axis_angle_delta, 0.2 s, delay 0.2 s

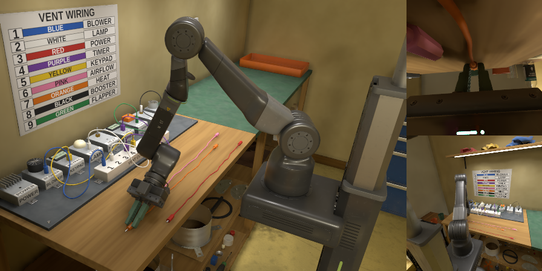R 426 332 17, 2 82 -57, -100 3 0, 12. Base. Camera -54 988 695, 35 -83 -43, -90 -42 7

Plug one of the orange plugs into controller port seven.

position: 0.4 -0.7 2.9; rotation: -0.88 -0.36 0.31 2.4; gripper: 0.0
base: 0.0 0.0 0.0
